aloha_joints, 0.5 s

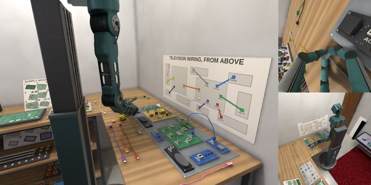R joints -54 -5 68 115 -51 53, 194 406 821, -12 77 -63, 10 -62 -78, 12, tips 0 -8 152, 16 9 151, -14 8 151. Torso joints 771. Base. Camera 97 -704 1294, 19 94 -28, 98 -22 -5
[-0.946, -0.084, 1.189, 2.010, -0.895, 0.921, 0.08, 0.000, -0.008, 0.152, 0.016, 0.009, 0.151, -0.014, 0.008, 0.151, 0.771, 0.000, 0.000, 0.000]

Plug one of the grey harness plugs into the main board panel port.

[-0.944, -0.115, 1.288, 1.958, -0.869, 1.003, 0.10, 0.000, -0.005, 0.151, -0.018, -0.009, 0.124, 0.019, -0.010, 0.123, 0.771, 0.000, 0.000, 0.001]
